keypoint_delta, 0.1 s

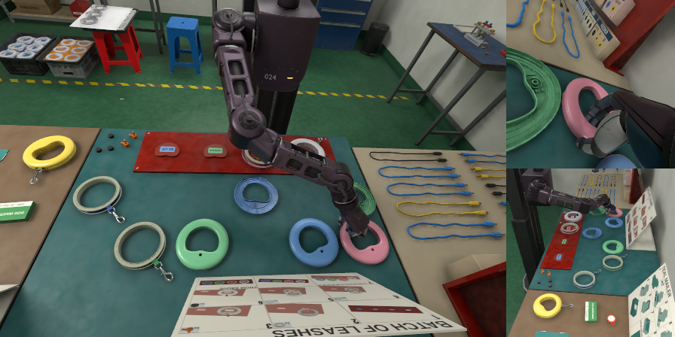R 346 634 314, 0 100 0, 80 0 -61, 24, tips 13 19 105, 20 55 106, 6 56 105, -8 34 55, -18 33 50. Base. Camera 648, 8 77 63, 100 -10 0

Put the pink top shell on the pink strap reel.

R500498500512501491487501510t501513497i499493498m499496498r500500497l501500498 B500500500
